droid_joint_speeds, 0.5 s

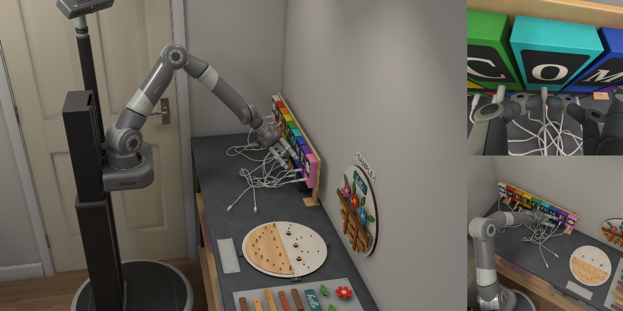R joints -37 39 -35 106 83 6 22, 769 68 973, 67 -9 -74, -3 -100 9, 5, tips 0 -17 157, 30 126 156, 0 12 159, -30 124 157. Torso joints 765. Base. Camera 215 -1890 2144, 13 85 -50, 99 -16 -1

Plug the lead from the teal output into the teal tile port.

[-0.32, -0.02, -0.38, 0.10, -0.43, 0.24, 0.39, 0.86, 0.000, -0.019, 0.003, 0.000, -0.003, 0.003, 0.000, 0.026, 0.004, 0.000, 0.000, 0.000, 0.000, 0.001, 0.000, -0.001]
